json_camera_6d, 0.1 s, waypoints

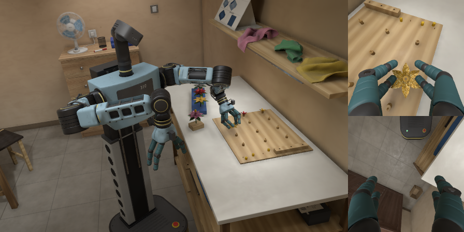R -25 144 1046, 8 87 49, 76 -37 53, 112, tips 19 -66 131, 19 66 131, -19 66 131, -19 -66 131. L 345 47 1673, 42 90 -11, -82 33 -46, 33, tips 19 25 130, 19 -24 130, -19 -28 131, -19 28 131. Base. Camera 956, -8 -87 -48
{"right": {"position": [-0.025, 0.144, 1.046], "rotation": [-0.644, -0.326, 0.692, 0.761, -0.368, 0.534], "gripper": 0.112, "thumb": [0.019, -0.066, 0.131], "index": [0.019, 0.066, 0.131], "middle": [-0.019, 0.066, 0.131], "ring": [-0.019, -0.066, 0.131]}, "left": {"position": [0.345, 0.047, 1.673], "rotation": [0.374, -0.284, -0.883, -0.825, 0.333, -0.457], "gripper": 0.033, "thumb": [0.019, 0.025, 0.130], "index": [0.019, -0.024, 0.130], "middle": [-0.019, -0.028, 0.131], "ring": [-0.019, 0.028, 0.131]}, "base": [0.000, 0.000, 0.000]}

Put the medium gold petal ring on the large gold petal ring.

{"right": {"position": [-0.026, 0.144, 1.046], "rotation": [-0.644, -0.325, 0.692, 0.761, -0.368, 0.535], "gripper": 0.112, "thumb": [0.019, -0.066, 0.131], "index": [0.019, 0.066, 0.131], "middle": [-0.019, 0.066, 0.131], "ring": [-0.019, -0.066, 0.131]}, "left": {"position": [0.300, -0.016, 1.725], "rotation": [0.469, -0.327, -0.820, -0.727, 0.385, -0.569], "gripper": 0.033, "thumb": [0.019, 0.024, 0.131], "index": [0.019, -0.025, 0.131], "middle": [-0.019, -0.025, 0.130], "ring": [-0.019, 0.025, 0.130]}, "base": [0.000, 0.000, 0.000]}
